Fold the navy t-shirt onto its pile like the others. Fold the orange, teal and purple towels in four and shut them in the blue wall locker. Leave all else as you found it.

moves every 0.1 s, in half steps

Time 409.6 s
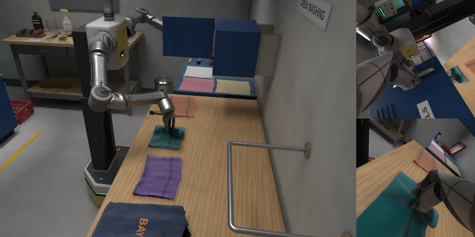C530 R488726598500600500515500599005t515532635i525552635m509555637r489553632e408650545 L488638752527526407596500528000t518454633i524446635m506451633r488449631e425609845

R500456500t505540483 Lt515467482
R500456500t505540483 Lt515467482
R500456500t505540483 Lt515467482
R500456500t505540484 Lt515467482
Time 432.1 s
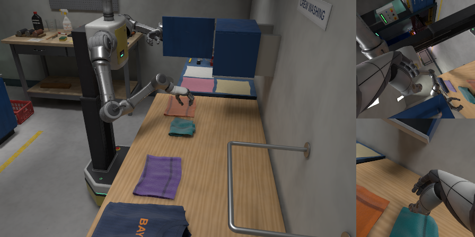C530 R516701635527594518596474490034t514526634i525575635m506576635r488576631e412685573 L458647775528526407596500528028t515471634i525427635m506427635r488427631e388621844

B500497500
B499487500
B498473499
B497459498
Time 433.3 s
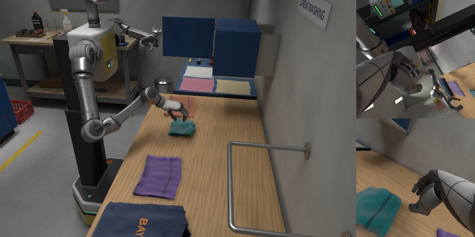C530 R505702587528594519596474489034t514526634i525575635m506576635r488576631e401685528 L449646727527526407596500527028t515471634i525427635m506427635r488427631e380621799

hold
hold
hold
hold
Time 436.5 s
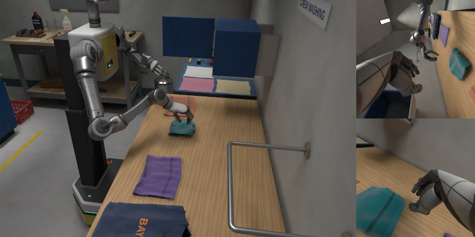C530 R512707590518596523598484491030t515528634i525574635m506574635r488574631e408684529 L484675674583545467515539591030t515472634i525426635m506426635r488426631e403660788

R504504499 L518512484486478521500
R504504501501500502500 L518512484486478521500
R506502501 L518512486487480519500
L511506490491488512500
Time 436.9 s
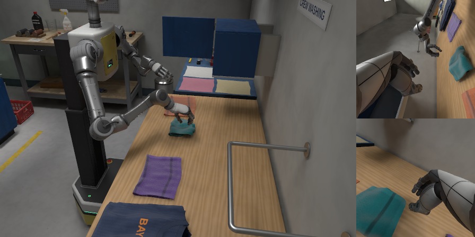C530 R513708590516596523599485491030t515528634i525574635m506574635r488574631e410684529 L488679671580555474495549587030t515472634i525426635m506426635r488426631e408667783

R500500500 L501500496
hold
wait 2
R498498500
L500498500500498500500
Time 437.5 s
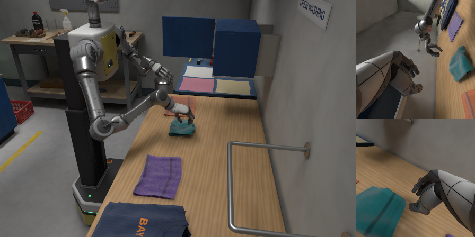C530 R513708590516596523599485491030t515528634i525574635m506574635r488574631e410684529 L488679671579555474494549587030t515472634i525426635m506426635r488426631e408668782

L500498502
hold
hold
hold
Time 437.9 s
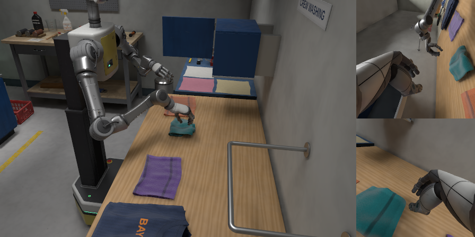C530 R513708590517596523598485491030t515528634i525574635m506574635r488574631e410684529 L489679671580555475493550587030t515472634i525426635m506426635r488426631e408668782

R500502500500498502500 L508506494494492509500
R504504501501498502500 L518512486487482517500
R506504501 L523514483484478521500
R505504503501500502500 L523514483484478521500
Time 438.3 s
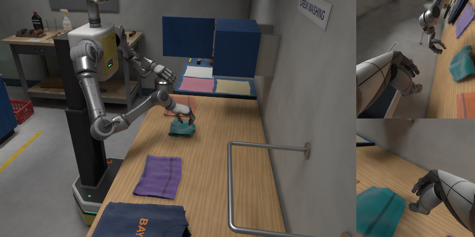C530 R514709591515596524599487492030t515528634i525574635m506574635r488574631e411683529 L493682669575563479476555580030t515472634i525426635m506426635r488426631e410675777

R503506503 L521516483486478521500
R503506503501498502500 L521516481486476521500
R505506503 L522518479484476521500
R505504503501500502500 L524520479484478521500
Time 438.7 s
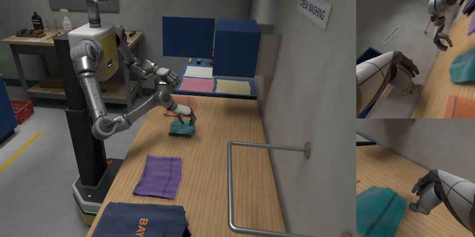C530 R516711592513596525599488493030t515528634i525574635m506574635r488574631e413683530 L498686665567572483454558567030t515472634i525426635m506426635r488426631e413685766

R503506503501500502500 L524520477486480521500e524536446
R503506503 L527522476488480522500e530532446
R505506503500498502500 L529524474490480524500e535528443
R505506505501498504500 L528526472489484528500e541524444
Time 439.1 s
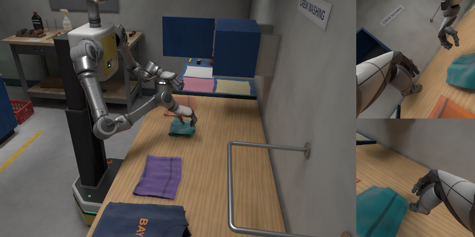C530 R517712592511596525599491493030t515528634i525574635m506574635r488574631e414683531 L504692659555582486435553554030t515472634i525426635m506426635r488426631e418692754

R504508507 L529528468489486528500e543520445
R504508507501500502500 L531530467491484529500
R506506508500500502500 L529530466491484529500
R506508510500500502500 L530532464491484529500
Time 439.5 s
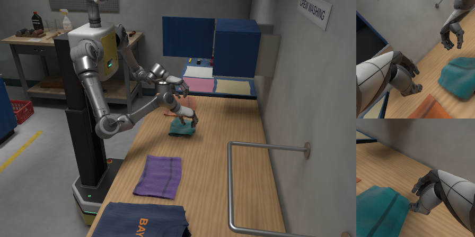C530 R518714594509596526600493494030t515528634i525574635m506574635r488574631e416683532 L510700652538591484419541542030t515472634i525426635m506426635r488426631e427696742

R505510512501500502500 L532534463491486529500
R505510512501498504500 L533536461491486529500
R505508512 L533538461489484528500
R503510511501500502500 L533540459489484528500
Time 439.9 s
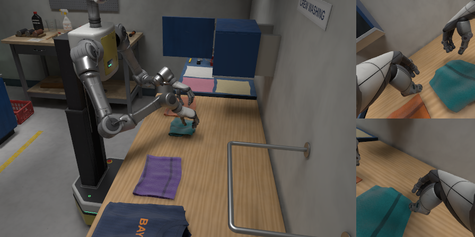C530 R520717596506596526600495494030t515528634i525574635m506574635r488574631e419683534 L517709643519596480408525530030t515472634i525426635m506426635r488426631e434699729

R503510511501500502500 L533542459491484529500
R505510512501500502500 L533540459491486527500
R505510512501500502500 L530538462492486525500e532494448
R503508511 L525532467493488521500
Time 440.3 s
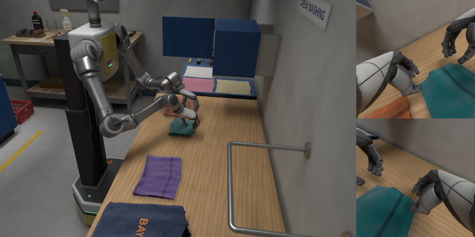C530 R521720598504596528600498494030t515528634i525574635m506574635r488574631e420684536 L523718634502597475402507519030t515472634i525426635m506426635r488426631e440698716

R502504509500498502500 L516522477495492513500
L509512488496494507500
L503504497
R498498501 L500500500
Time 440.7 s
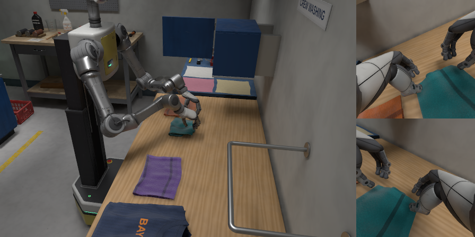C530 R521720599503596528600498495030t515528634i525574635m506574635r488574631e421684537 L525720631497596473401502515030t515472634i525426635m506426635r488426631e443698711

hold
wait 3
R499498504 L497498503
hold
hold
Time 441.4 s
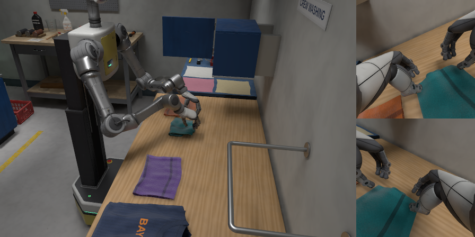C530 R521720600503596528600498495030t515528634i525574635m506574635r488574631e421684537 L525721631498596473401502516030t515472634i525426635m506426635r488426631e442698711

hold
R500504502 L500504502
R500512500 L501512502
R500522498 L503524503
R502530499 L503530503
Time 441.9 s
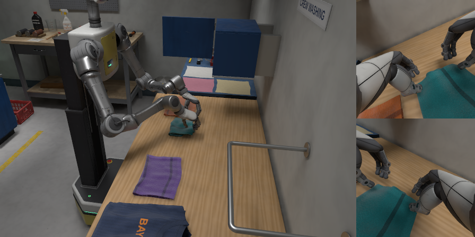C530 R522723599503596528600499495030t515528634i525574635m506574635r488574631e421685538 L525723632498596473401502516030t515472634i525426635m506426635r488426631e442698711

R502534499e499506506 L501534502
R500534500e499506506 L500536502
R496534501e496508509 L498534501
R493534502e493510511 L496532501
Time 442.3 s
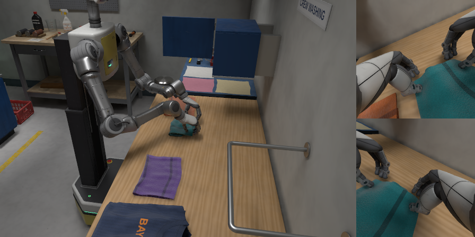C530 R522731599503596528600499495029t515528634i525574635m506574635r488574631e420687539 L526731632498596473401502516030t515472634i525426635m506426635r488426631e440699711

R494526500 L494526500e500498506
R496518501 L493516502e507496512
L497510503
R498514500t499497501 Lt500502501
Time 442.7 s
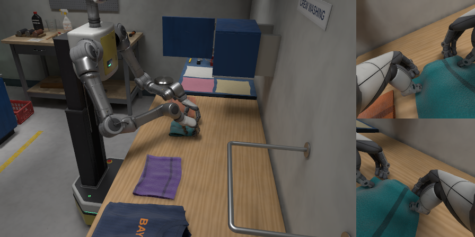C530 R522733599503596528600498495027t515531633i525574635m506574635r488574631e419687540 L525735632498596473401502516028t515470633i525426635m506426635r488426631e440699713

R498514500t499496501 Lt499503501
Rt499495501
Rt499497501i500498500m500499500r500499500 Lt500502501i500501500m500502500r500501500
R498512500t500501501i500495500m500496500r500496500 Lt500498501i500504500m500505500r500504500
